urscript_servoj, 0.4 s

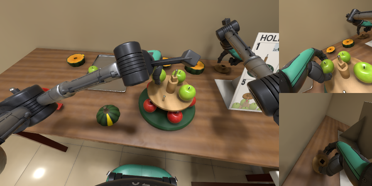R joints 77 22 -42 33 5 -88 105, 690 -445 54, 25 -8 -96, -17 -98 4, 50, tips 15 14 125, 23 79 125, 7 79 125, -10 40 66, -21 39 59. L joints 64 27 -62 131 21 -95 79, 443 -41 158, 24 -29 -93, -97 3 -26, 46, tips 15 -16 124, 24 -77 125, 6 -78 125, -10 -42 56, -22 -42 51. Torso joints 246. Base. Head 4 44. Camera 134 6 432, 62 5 -78, 7 -100 -1
servoj([1.3483, 0.3771, -0.7244, 0.5732, 0.0788, -1.5436, 1.8318]) # right
rq_move(121) # right
set_thumb([0.015, 0.014, 0.125]) # right
set_index([0.023, 0.079, 0.125]) # right
set_middle([0.007, 0.079, 0.125]) # right
set_ring([-0.010, 0.040, 0.066]) # right
set_little([-0.021, 0.039, 0.059]) # right
servoj([1.1122, 0.4651, -1.0788, 2.2805, 0.3728, -1.6494, 1.3809]) # left
rq_move(132) # left
set_thumb([0.015, -0.016, 0.124]) # left
set_index([0.024, -0.077, 0.125]) # left
set_middle([0.006, -0.078, 0.125]) # left
set_ring([-0.010, -0.042, 0.056]) # left
set_little([-0.022, -0.042, 0.051]) # left
set_torso([0.246])
set_base([0.000, 0.000, 0.0000])
set_head([0.0688, 0.7743])

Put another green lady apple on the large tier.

servoj([1.3478, 0.3775, -0.7243, 0.5743, 0.0789, -1.5441, 1.8319]) # right
set_index([0.023, 0.080, 0.125]) # right
set_ring([-0.010, 0.040, 0.065]) # right
set_little([-0.021, 0.039, 0.060]) # right
servoj([1.0924, 0.4741, -1.0947, 2.2787, 0.3480, -1.6287, 1.3855]) # left
rq_move(171) # left
set_thumb([0.016, -0.031, 0.122]) # left
set_index([0.023, -0.070, 0.124]) # left
set_middle([0.006, -0.070, 0.124]) # left
set_ring([-0.011, -0.043, 0.056]) # left
set_little([-0.021, -0.041, 0.052]) # left
set_base([0.000, 0.000, -0.0003])
